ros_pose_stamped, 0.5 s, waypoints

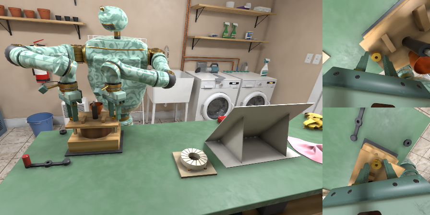R 497 -171 156, 0 -1 -100, -77 -64 0, 41. L 494 5 156, 0 0 -100, -77 -63 0, 40. Base. Camera 1195 81 493, -90 18 -39, 17 98 6
right_pose: {position: {x: 0.4965, y: -0.1707, z: 0.1560}, orientation: {x: 0.904, y: -0.427, z: 0.002, w: 0.003}}
right_gripper: {position: 0.0405}
left_pose: {position: {x: 0.4940, y: 0.0054, z: 0.1562}, orientation: {x: 0.904, y: -0.428, z: -0.001, w: 0.002}}
left_gripper: {position: 0.0401}
base: {forward: 0.0000, left: 0.0000, turn_left: 0.000}

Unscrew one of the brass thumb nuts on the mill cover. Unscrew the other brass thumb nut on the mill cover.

right_pose: {position: {x: 0.4967, y: -0.1706, z: 0.1552}, orientation: {x: 0.773, y: -0.634, z: 0.001, w: 0.001}}
right_gripper: {position: 0.0005}
left_pose: {position: {x: 0.4939, y: 0.0056, z: 0.1550}, orientation: {x: 0.773, y: -0.634, z: 0.001, w: -0.001}}
left_gripper: {position: 0.0000}
base: {forward: 0.0003, left: -0.0007, turn_left: 0.000}
